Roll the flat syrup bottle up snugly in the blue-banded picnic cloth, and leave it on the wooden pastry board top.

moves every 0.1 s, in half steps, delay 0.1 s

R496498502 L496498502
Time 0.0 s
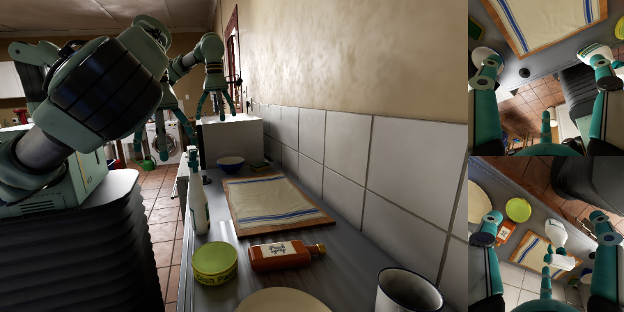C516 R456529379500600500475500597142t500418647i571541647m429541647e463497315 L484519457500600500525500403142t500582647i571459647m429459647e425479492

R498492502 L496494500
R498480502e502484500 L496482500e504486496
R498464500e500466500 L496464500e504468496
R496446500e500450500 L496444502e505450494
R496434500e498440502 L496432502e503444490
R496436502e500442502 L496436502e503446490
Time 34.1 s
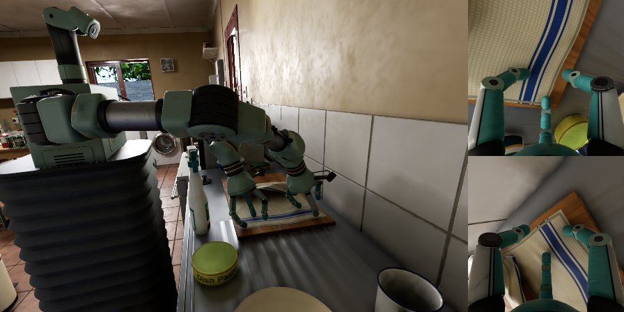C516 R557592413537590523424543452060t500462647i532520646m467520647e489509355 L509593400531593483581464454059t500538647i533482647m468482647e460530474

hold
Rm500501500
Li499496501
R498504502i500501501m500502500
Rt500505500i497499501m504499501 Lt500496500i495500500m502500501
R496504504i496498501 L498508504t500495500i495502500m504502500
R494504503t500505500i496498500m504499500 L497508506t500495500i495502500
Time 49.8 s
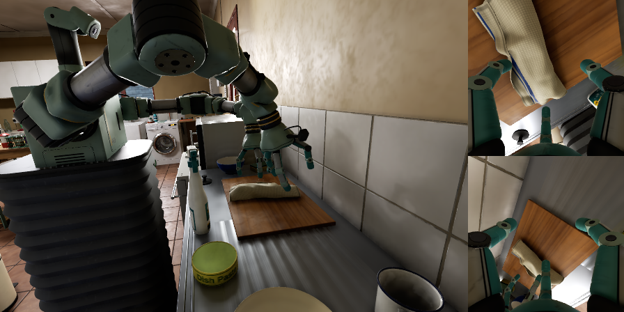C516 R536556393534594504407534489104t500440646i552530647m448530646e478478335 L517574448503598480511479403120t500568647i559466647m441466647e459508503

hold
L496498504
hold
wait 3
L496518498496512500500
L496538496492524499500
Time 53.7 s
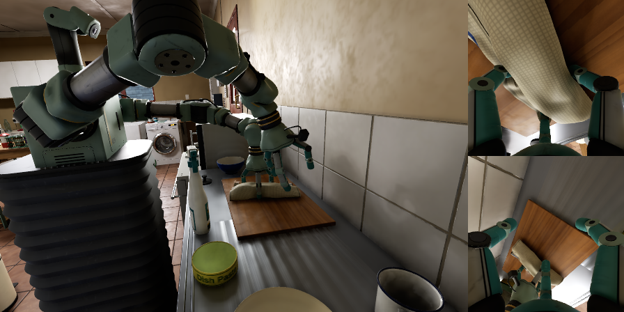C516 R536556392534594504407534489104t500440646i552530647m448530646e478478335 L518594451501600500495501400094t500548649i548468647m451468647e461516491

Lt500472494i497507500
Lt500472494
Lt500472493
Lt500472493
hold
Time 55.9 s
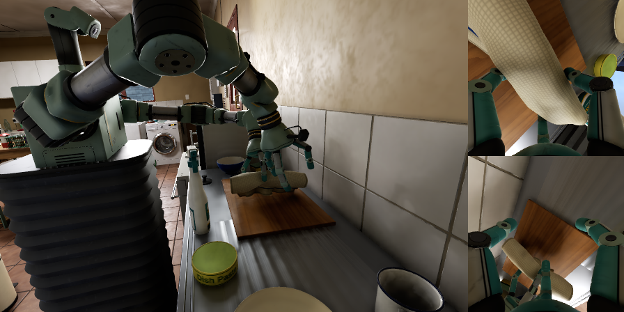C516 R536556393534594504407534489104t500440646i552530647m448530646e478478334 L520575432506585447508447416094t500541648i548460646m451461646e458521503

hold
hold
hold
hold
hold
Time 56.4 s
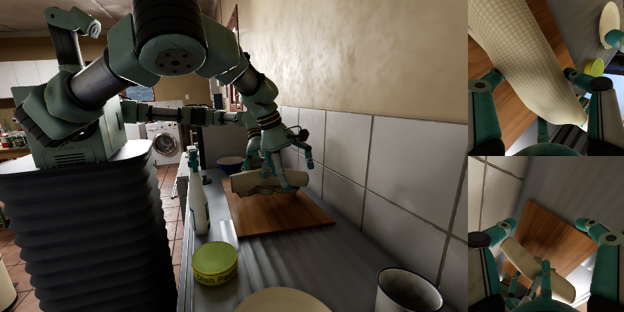C516 R536556392534594504407534489104t500440646i552530647m448530646e478478334 L521573430507581442509442419094t500541648i548460646m451461646e457522504

hold
hold
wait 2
Lm504513501
hold
hold
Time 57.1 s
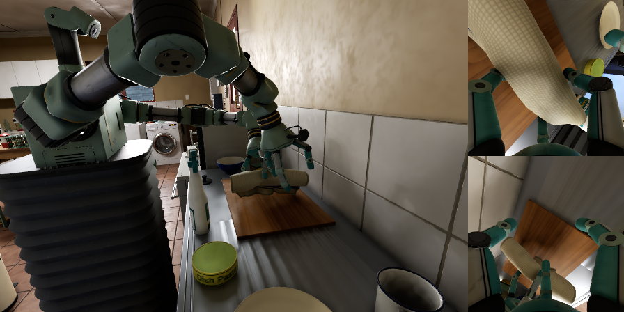C516 R536556393534594504407534489104t500440646i552530647m448530646e478478334 L521573430506581442509442419095t500540648i548460646m451460646e457522504

Lt500475492
hold
hold
Lt500475492
hold
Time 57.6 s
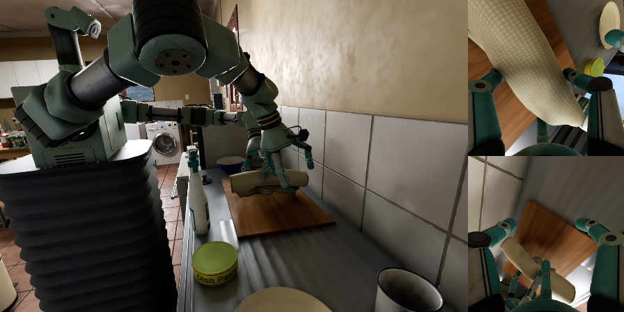C516 R536556393534594504407534489104t500440646i552530647m448530646e478478334 L521573431507581442509442419095t500539648i548460646m450458645e457522504

hold
hold
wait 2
L493512525496500498500
L489528549494498497500
L487542569e478542540
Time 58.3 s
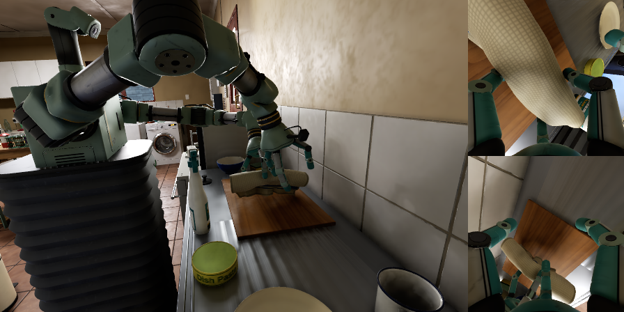C516 R536556392534594504407534489104t500440646i552530647m448530646e478478334 L521573431507581442509441419095t500539648i547460646m450458645e457523505

L487540571t500475492
L487540569500500500500
L487536569504500500500
L488532563514500501500
L490526559524500502500t500474492
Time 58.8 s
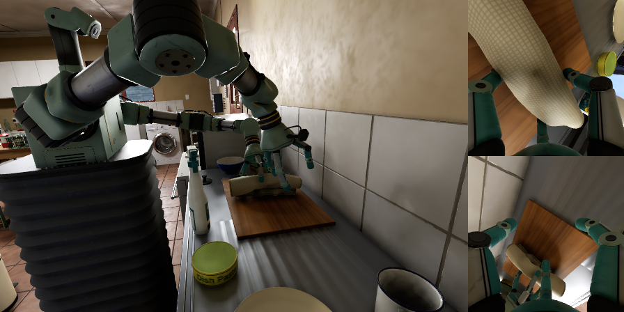C516 R536556393534594504407534489104t500440646i552530647m448530646e478478334 L519583445508580441509440420095t500539648i547460646m450458645e451530514

L491520551534502505500
L491516545540500506500
L492514535544500506500
L493512527546500505500
L494508521546500505500
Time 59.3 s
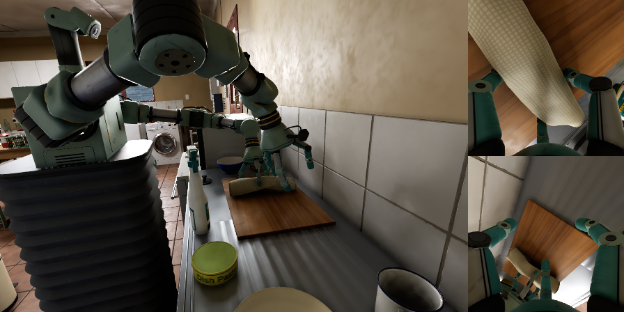C516 R536556393534594504407534489104t500440646i552530647m448530646e478478334 L517589457505592461511461409095t500539648i547460646m450458645e453524514

L494508518546500505500
L494508516546500505500
L495508512544500504500
L495504510532500503500
hold
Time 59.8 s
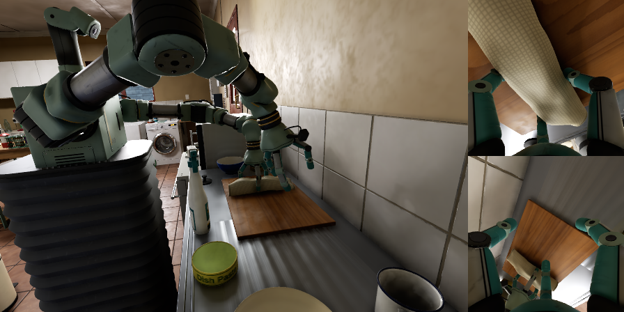C516 R536556392534594504407535489104t500440646i552530647m448530646e478478334 L517592461501600494512494401094t500539648i547460646m451459645e458516503

hold
hold
hold
hold
hold
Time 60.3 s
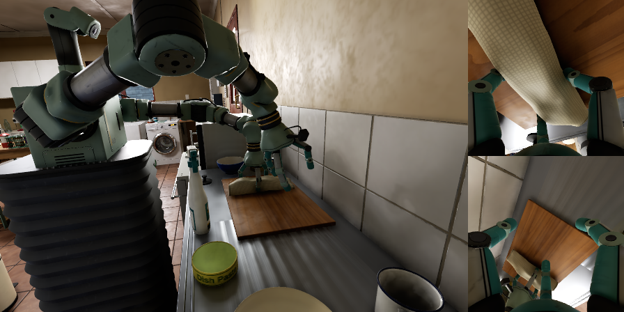C516 R536556393534594504407534489104t500440646i552530647m448530646e478478335 L517593462500600501512501401094t500539648i547460646m451459645e459515500

L496502500498500500500t500486496i495514501m507515502
Lt500523498i503512501m500513502
Lt500536496i511509501m491511502
Lt500546492i523504500m479505500
Lt500524497i519496500m483496500
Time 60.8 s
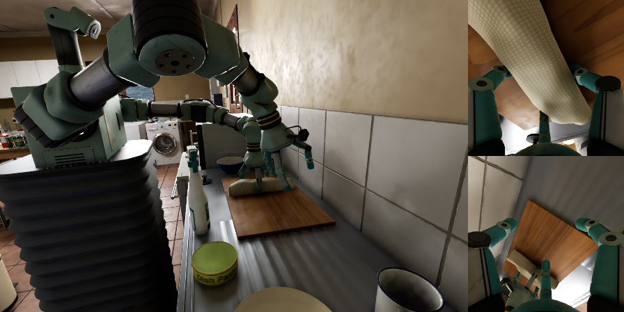C516 R536556393534594504407534489104t500440646i552530647m448530646e478478335 L517593462500600500512500401102t500558647i550469647m450469647e459516500

Lt500504501i515495499m490493499
Lt500493503i502495499m498494499
Lt500494503i497497500m501497500
Lt500497501
Li498499500
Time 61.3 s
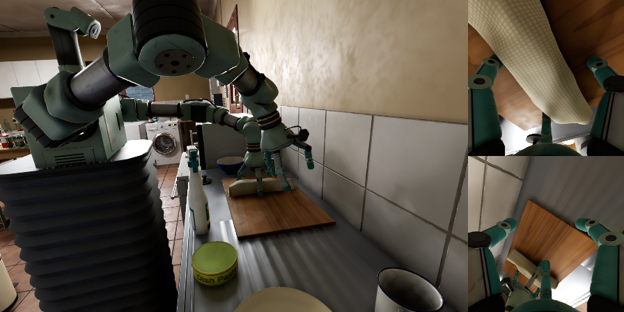C516 R536556392534594504407534489104t500440646i552530647m448530646e478478334 L517593462500600500512500401138t500577646i568463646m434463647e459516500

hold
L498496502i499500500
L498494502
L496492502
L496490502
L496482502
L496472502
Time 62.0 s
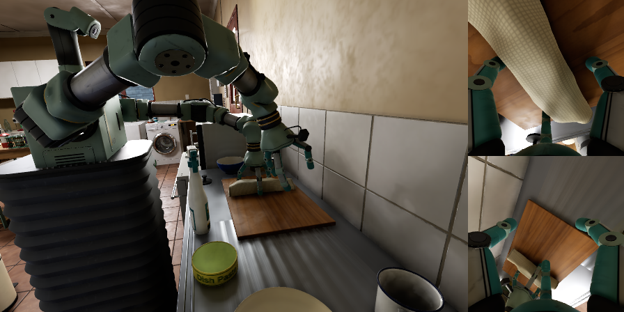C516 R536556393534594504407534489104t500440646i552530647m448530646e478478334 L517593462500600500512500401136t500576646i566462647m434463647e459515500

L496456502
L496442502
L496430502
L496424502
L495420506
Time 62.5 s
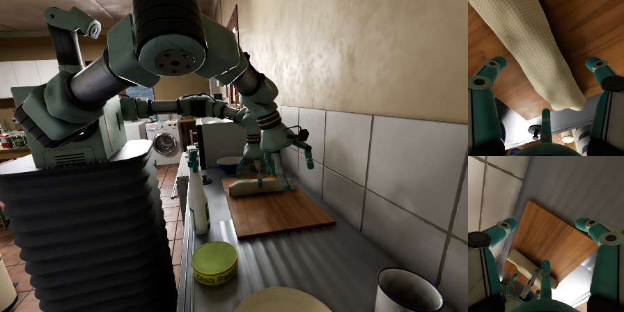C516 R536556393534594504407534489104t500440646i552530647m448530646e478478334 L517583462501600500512500401136t500576646i566462647m434463647e459509502

L495416514
L493416529
L489416545
L490418557
L488422559
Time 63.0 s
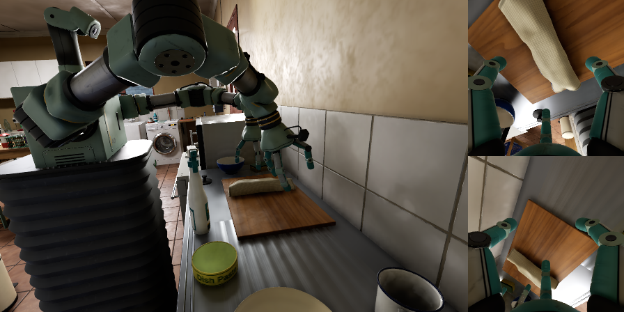C516 R536556392534594504407534489104t500440646i552530647m448530646e478478334 L516566466501600500512500401136t500576646i566462647m434463647e457497506

L491442545
L493468525
hold
hold
hold
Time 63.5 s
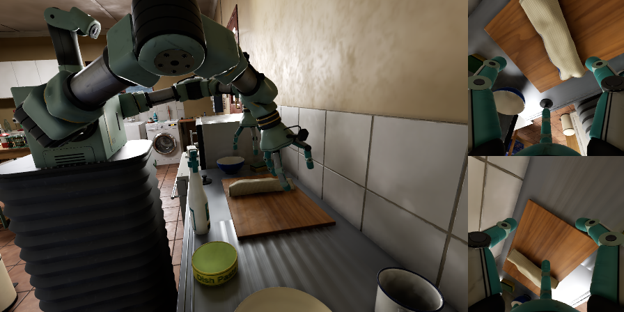C516 R536556393534594504407535489104t500440646i552530647m448530646e478478334 L515556474500600500512500401135t500576646i566462647m434463647e454490511

hold
hold
hold
hold
hold
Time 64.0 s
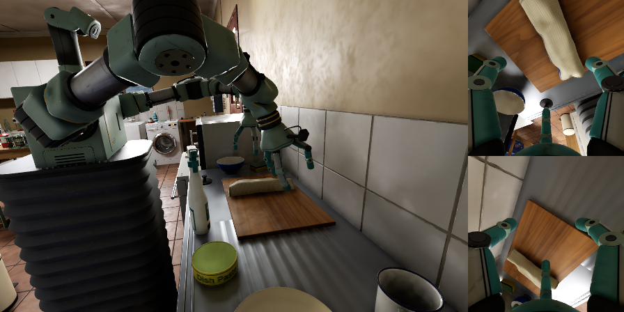C516 R536556393534594504407534489104t500440646i552530647m448530646e478478334 L515556474500600500512500401135t500576646i566462647m434463647e454490511

hold
hold
hold
hold
hold
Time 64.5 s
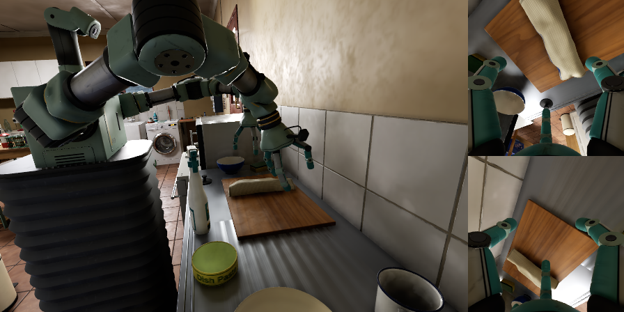C516 R536556393534594504407534489104t500440646i552530647m448530646e478478334 L515556474500600500512500401135t500576646i566462647m434463647e454490511

done
